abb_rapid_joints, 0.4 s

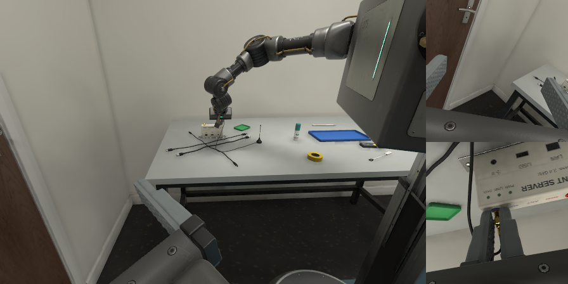R joints 88 26 -127 77 -80 -31 -142, 605 -454 891, 25 -66 -71, 93 36 -1, 8. L joints -24 41 57 120 -56 19 -109, 413 483 1110, 86 -50 -7, -48 -85 19, 110. Torso joints 787. Camera 282 544 1232, 31 -86 -40, -94 -34 -1
T_ROB_R: MoveAbsJ [88.2,26.1,-126.7,76.6,-79.5,-30.7,-141.8], vmax, fine, tool0;
T_ROB_R: g_MoveTo 8.4;
T_ROB_L: MoveAbsJ [-24.0,41.0,56.7,120.3,-56.4,19.0,-109.2], vmax, fine, tool0;
T_ROB_L: g_MoveTo 110.0;
Set_torso [787.2];

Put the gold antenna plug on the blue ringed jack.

T_ROB_R: MoveAbsJ [86.9,20.3,-128.5,64.2,-82.1,-20.5,-136.9], vmax, fine, tool0;
T_ROB_R: g_MoveTo 0.0;
T_ROB_L: MoveAbsJ [-23.9,41.0,56.7,120.5,-56.3,18.9,-109.1], vmax, fine, tool0;
